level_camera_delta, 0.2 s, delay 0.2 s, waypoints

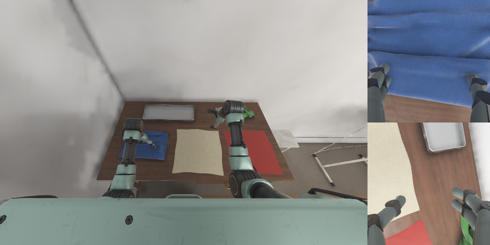R 197 633 466, -15 91 38, 22 -34 92, 79, tips 0 -49 146, 12 47 147, -12 47 147. L -247 719 322, -9 100 0, 100 9 0, 126, tips 0 76 145, 12 -75 147, -12 -74 147. Base. Head 0 55. Camera 1561, 1 82 57, 100 -1 0

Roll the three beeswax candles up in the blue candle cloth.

R500500501500500500501t500500500i500501500m500500500 L500503510499500501500t500497502i500501500m500501500 B500500500 E500500
